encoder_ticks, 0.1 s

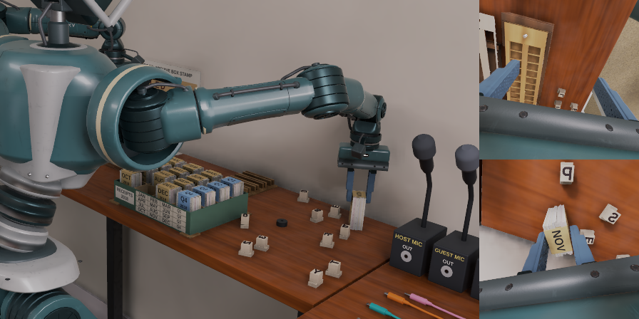R joints 104 37 -126 61 -66 73 161, 585 -342 874, 0 0 -100, -57 82 0, 32. L joints 134 66 -125 117 -73 89 135, 380 309 986, -1 1 -100, -100 0 1, 110. Torso joints 336. Base. Camera -620 -1021 1377, 72 63 -30, 67 -74 5
3232,2473,620,2737,1292,2878,3883,32,3573,2804,621,3383,1220,3058,3587,110,336,0,0,2048

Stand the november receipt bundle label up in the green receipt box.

3231,2473,620,2737,1291,2877,3881,17,3573,2804,621,3382,1220,3057,3587,110,336,0,0,2048
